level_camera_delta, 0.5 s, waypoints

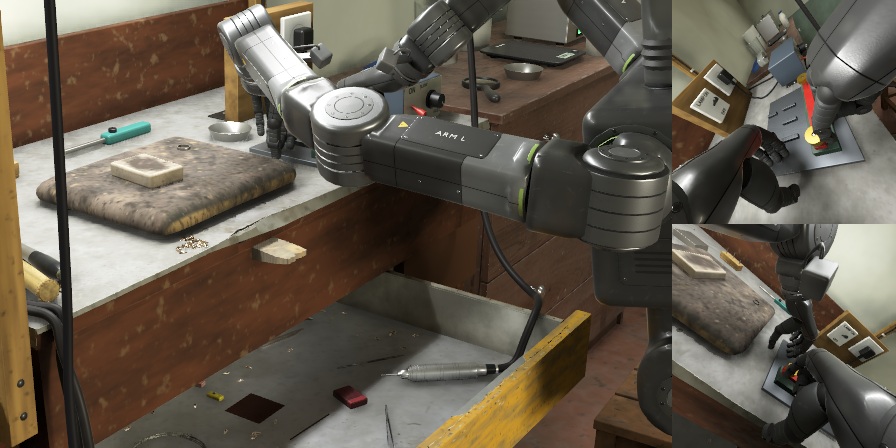R 35 489 1614, -11 99 9, -82 -14 56, 49, tips 15 1 124, 14 86 126, 6 44 74, -10 40 66, -21 39 59. L -75 514 1667, 0 100 2, -25 2 -97, 40, tips 15 -20 124, 21 -75 125, 4 -75 125, -13 -75 122, -28 -76 110. Base. Camera 1458, 1 36 93, 100 -2 0

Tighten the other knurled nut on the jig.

R474500509500499500504t501500500i501508499m500500500r500500500l500500500 L499507499498500500499t500500500i500500501m499501501l500500500 B500500500
